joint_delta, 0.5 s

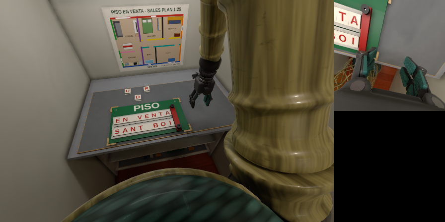R joints 152 -4 -29 132 35 -29 138, 504 -406 161, 0 1 -100, -24 -97 0, 70. Torso joints 634. Head -25 48. Camera 122 -34 651, 61 -28 -74, -42 -91 0

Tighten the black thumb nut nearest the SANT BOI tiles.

done
